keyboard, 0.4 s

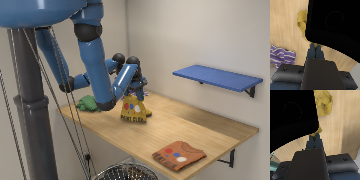R 8 656 1655, 16 98 14, 73 -21 65, 7. L -74 656 1745, 16 98 14, -73 22 -65, 7. Base. Camera 815, -1 34 94, 100 4 0

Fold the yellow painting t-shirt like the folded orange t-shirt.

R> a29 f19 s24 k1 j1 x1 L> a29 f18 s25 k2 j2 x2
